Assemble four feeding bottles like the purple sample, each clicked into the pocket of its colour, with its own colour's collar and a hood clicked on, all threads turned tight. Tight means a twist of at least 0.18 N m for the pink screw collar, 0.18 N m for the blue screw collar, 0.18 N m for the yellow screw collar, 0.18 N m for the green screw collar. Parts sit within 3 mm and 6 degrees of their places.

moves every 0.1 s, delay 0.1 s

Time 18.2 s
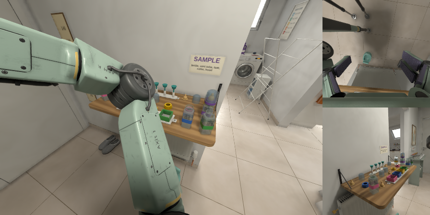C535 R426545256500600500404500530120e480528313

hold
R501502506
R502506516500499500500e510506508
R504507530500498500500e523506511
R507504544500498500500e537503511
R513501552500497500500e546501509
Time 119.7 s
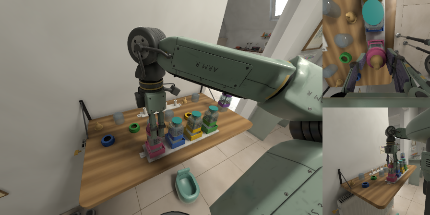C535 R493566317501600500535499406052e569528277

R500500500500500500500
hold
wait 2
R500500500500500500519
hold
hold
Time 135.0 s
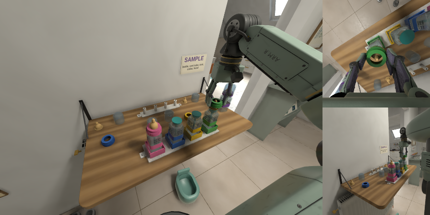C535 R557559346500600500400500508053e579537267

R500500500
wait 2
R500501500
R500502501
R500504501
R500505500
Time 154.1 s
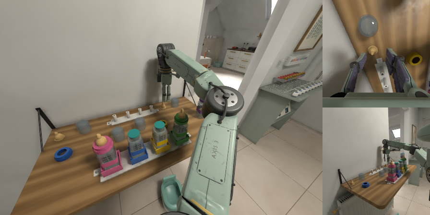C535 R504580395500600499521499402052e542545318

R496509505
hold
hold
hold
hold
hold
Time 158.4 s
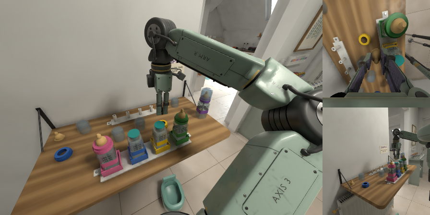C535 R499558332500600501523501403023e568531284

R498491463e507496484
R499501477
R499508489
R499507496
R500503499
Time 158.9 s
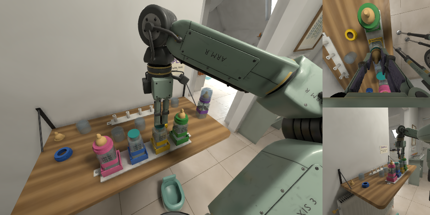C535 R498558321500600500523500403023e571531279

hold
hold
R500504500
R500507500
R500507500
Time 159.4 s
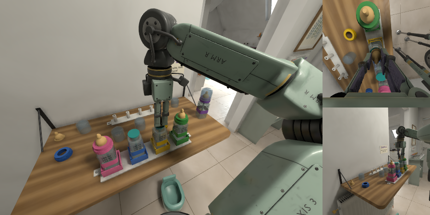C535 R498560321499600499523500403023e571532279

R500504500501500499517
hold
R499500500500500500500
hold
hold
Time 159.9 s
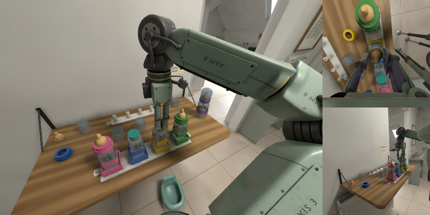C535 R498561321500600500523500403040e571532279

hold
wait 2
R500489500
R501479500500499500500
R502476500500496500500
R504480502500491500500
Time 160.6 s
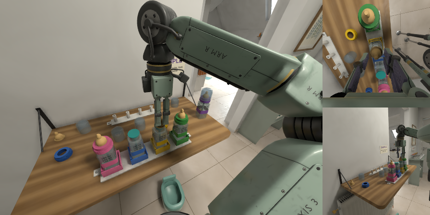C535 R498554321500600500526500403040e569529279

R508490504500481500500e501512514
R511501508500472500508e505520517
R509509516500465500500e503517515
R504512523500462500515e498511515
R497514526500462500500e494512520
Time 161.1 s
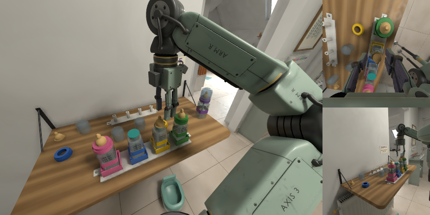C535 R502554328499600500572500431055e570537287

R491517528501462500510e491515526
R490523527501461500500e492514523
R492526525501461500514e495508513
R497528522501462500500e499506505
R501529520501462500509e502510504
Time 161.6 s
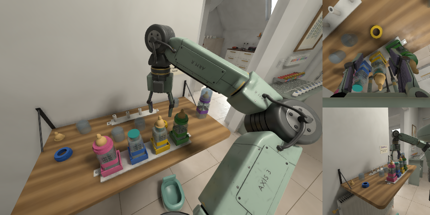C535 R498567342500600499600500496074e567543296

R504530519501462500500e503513505
R504530518500462500500e504512504
R504527517500465500500e503508502
R503524515501468500500e502506501
R503520511501477500500e503508501
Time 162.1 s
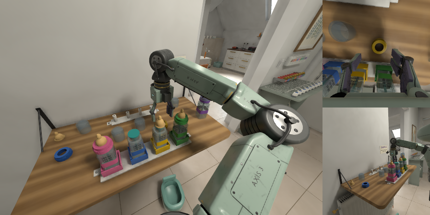C535 R500582351500600500580500560078e568548298

R502515506500487500500
R500508503
hold
hold
hold
R501509499501500501496
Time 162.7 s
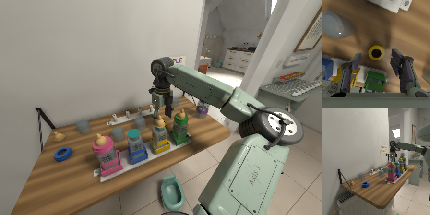C535 R501586353500600500572500569078e568551299

R501518499501500501493
R500519500500500500500
R500515501
R500510500
R500505500
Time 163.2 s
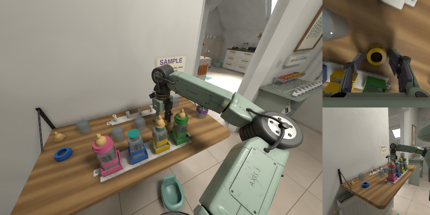C535 R501594353500600500572500569071e571555299

hold
R500500500
R500500500500500500481
hold
hold
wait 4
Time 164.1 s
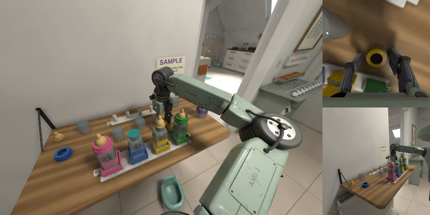C535 R501595353500600500572500569066e571555299

hold
hold
hold
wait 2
R500489499500498500500
R500479498500493500500
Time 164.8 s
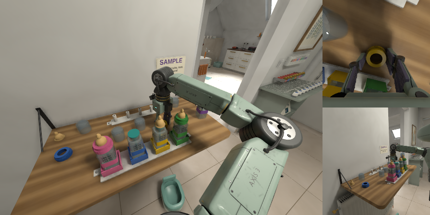C535 R501595353500600500572500569053e570554299

R499476494500480500500e497484495
R498477490500467500500e498485494
R499476487500459500500e499493497
R499476486500456500500e499490495
R498475487500456500500e498490497
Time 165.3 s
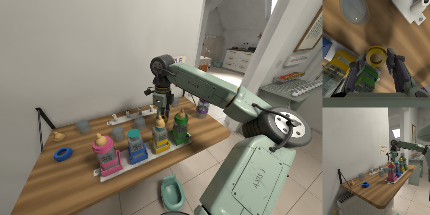C535 R500581348499600500527500596053e570548296

R498473487500455499500e497489497
R498473487500455500500e496489497
R498474487500456500500e497488495
R498475486500456499500e496490498
R498475486499455499500e496490498
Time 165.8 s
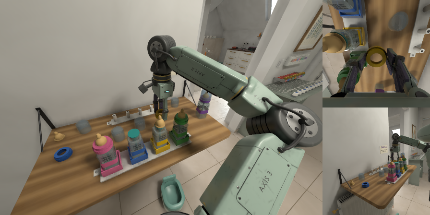C535 R499567341500600501446499584053e568542294

R498475486499455500500e495490498
R498475487500456500500e496488495
R498474486500456500500e495482490
R498475486500456499500e495477485
R499480482500455499500e498481484
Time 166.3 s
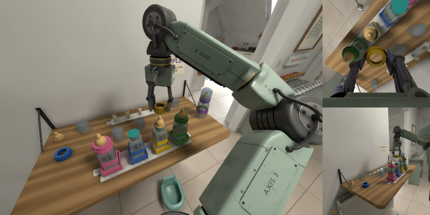C535 R498552333500600500401499515053e565533290

R500486478500455500500e502487484
R500495477500460500500e505495487
R500503479500466500500e507503493
R500514485499477500500
R500523492499488500500
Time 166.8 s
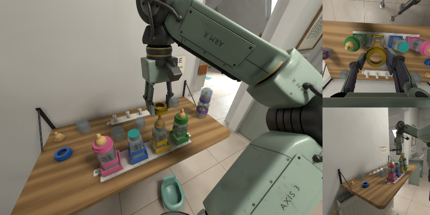C535 R498549322500600501417500445053e569533285

R500525498499495500500
R500521500
R500513500
hold
hold
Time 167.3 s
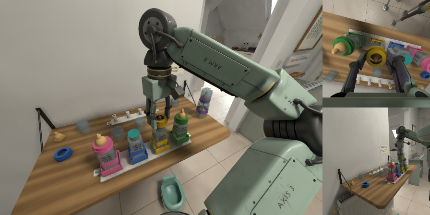C535 R498559321500600500421500439053e571539287

hold
R499500500
R499501500
R499503500
R499505500
R500506500
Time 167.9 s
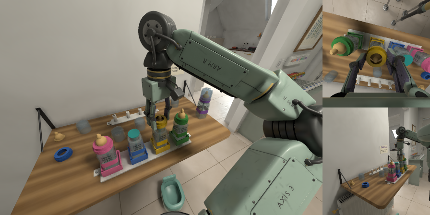C535 R497560321500600500421500439053e571539287

R500506501
R500505500
R500506500
R500506500
R500505500
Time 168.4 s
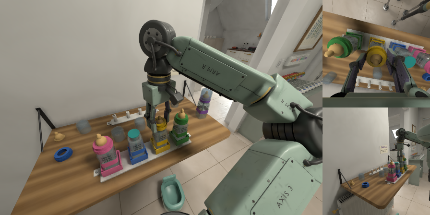C535 R497564321500600500421500439053e572541287

hold
R500500500
R500499500
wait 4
R500499500500502500494
R500500499500518500500
R500501499500536500500
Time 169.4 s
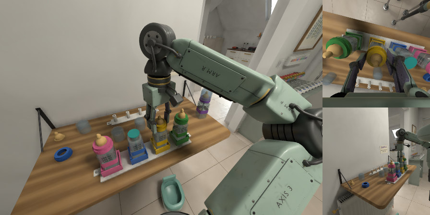C535 R497564321500600500418500443053e572539285

R500502500500544500500
R500503500500547500500
R500503500500547500500
R500503500500547500500
R500502500500547500500
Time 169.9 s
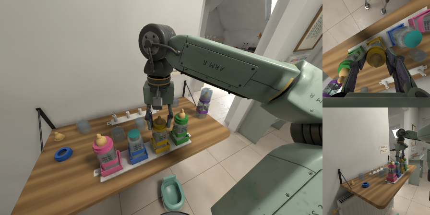C535 R497564321500600500403500523053e570526272

R500502499500546500500
R500502500500547500500
R500502500500547500500
R500501500500546500500
R500501500500546500500
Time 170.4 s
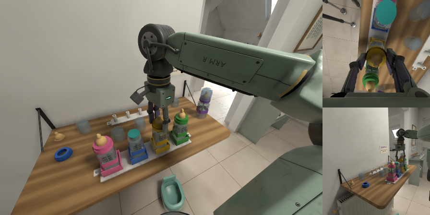C535 R498564321500600500456500590053e570525271

R500502499500546501500
R500502499500546501500
R500501500500547500500
R500501500500547500500
R500502500500547500500
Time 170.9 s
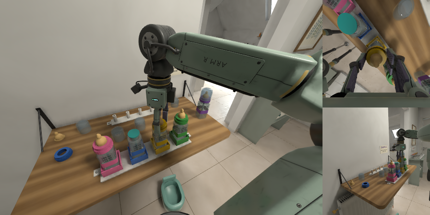C535 R498564321500600500541500591053e570525270

R500502500500547500500
R500501500500546500500
R500501500499545501500
R500501500499546501500
R500501500500547501500
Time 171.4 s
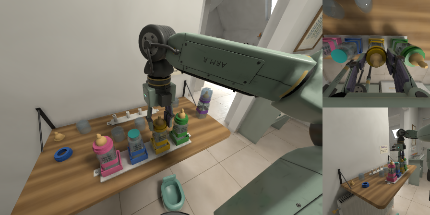C535 R498565321499600500596501527053e570525270

R500502500500548500500
R500502500500546500500
R500501500500546500500
R500501500500547500500
R500502500500547500500
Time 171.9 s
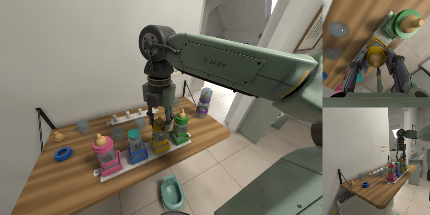C535 R498565321500600501582500442053e570525270

R500502501500546500500
R500501501500546500500
R500501500500546500500
R500501500501542500500
R500501500501525500500
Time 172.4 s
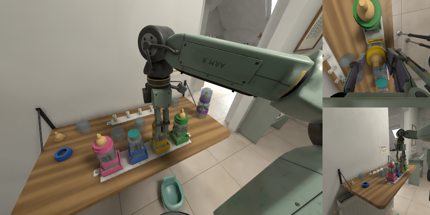C535 R497565321501600500508500400053e570525271

hold
R500501501500501500500
hold
R500501500500500500513e503506505
hold
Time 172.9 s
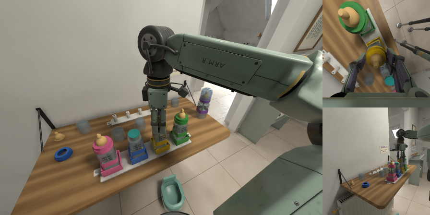C535 R498565321501600500494500400053e570526272

hold
hold
R500500500500495500500
R500500500500476500500
R500500500500458500500
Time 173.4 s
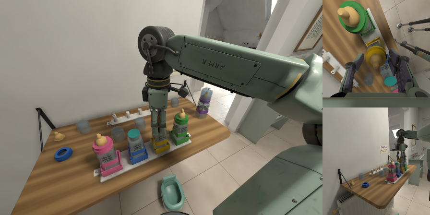C535 R498565321501600500502500400066e571529275

R500500501500450500500e505531532
R500500501500448499500
R500500500500448499500e500522523
R500500499499449499500e499512513
R500500500499449499500e500503504
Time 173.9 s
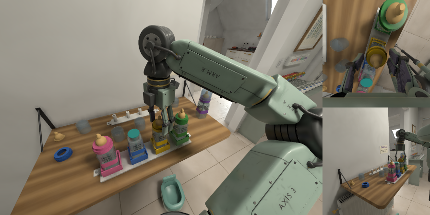C535 R498565321501600501582500443066e572542288

R500500500500449500500e500498498
R500500500500448500500e501500499
R500500500500449500500e500500500
R500500500499448499500e500499500
R500500500499449499500e500500500
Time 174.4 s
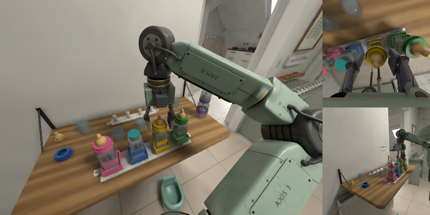C535 R498565321501600501593499536066e572542288

R500500500500449500500e500500499
R500500500500449500500e500502501
R500500500500448500500e500500500
R500500500499448500500e500498498
R500500500499448499500e500499500
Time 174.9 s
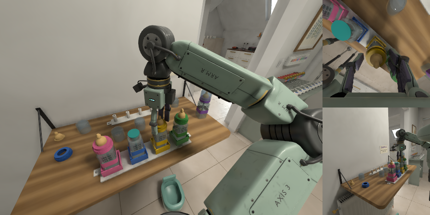C535 R498565321500600501523499597066e573542288

R500500500500449499500e500501501
R500500500500449500500e501500499
R500500500500448500500e501500499
R500500500500448500500e500499499
R500501500499449499500e500502502
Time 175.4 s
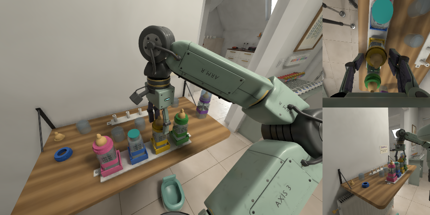C535 R498565321501600501432500573066e573542288

R500500500499449499500e500501501
R500500500500448500500e500498498
R500500500500449500500e500499499
R500500500500449499500e500501501
R500500500499448499500e500500500
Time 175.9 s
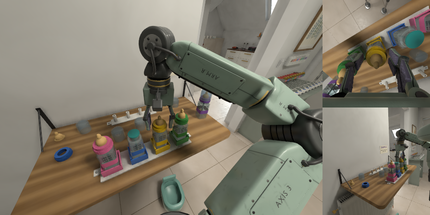C535 R498565321501600501401501485066e572542288

R500500500499453500500e499506506
R500500500500472500500
hold
hold
R500500500500500500493
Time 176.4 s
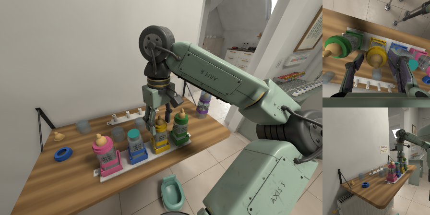C535 R498565321501600501423501436066e572544290

R500500500
hold
hold
R500500500500501500488
hold
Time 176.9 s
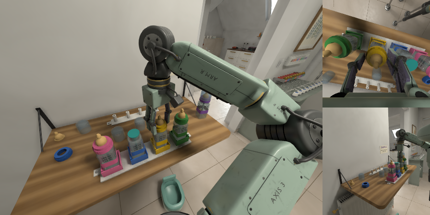C535 R498565321501600501423501436058e572544290

hold
hold
hold
hold
R500500500500504500500
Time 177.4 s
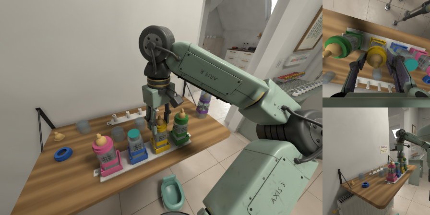C535 R498565321501600501423501437053e572544290

R500501500500521500500
R500501500500538500500
R500502500500545500500
R500502500500547501500
R500502500501548501500
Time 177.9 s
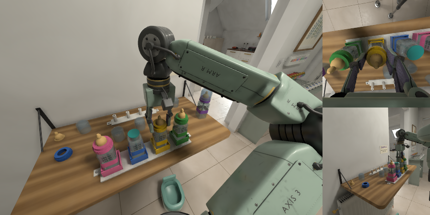C535 R498565321501600500401501488053e572534280

R500501500501547500500
R500501500500547500500
R500502500500546501500
R500501500501546500500
R500501500501547500500
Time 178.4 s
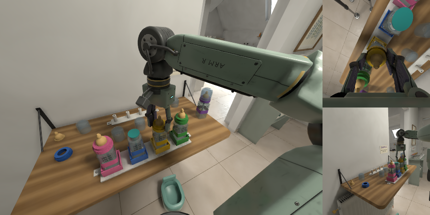C535 R498565321501600500428501570053e569525271

R500501500501547501500
R500502500500546501500
R500502500500547500500
R500501500500547500500
R500501500500546500500
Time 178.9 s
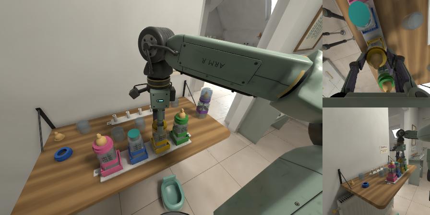C535 R498565321501600499509501600053e570525271

R500502500500546500500
R500501500500547500500
R500501500500547500500
R500501500501547500500
R500501500501546500500
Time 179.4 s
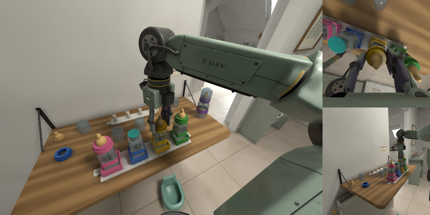C535 R497566321500600499582501557053e570525270

R500502500501547501500
R500502500501547501500
R500501501500547501500
R500501501500547501500
R500501501501546500500
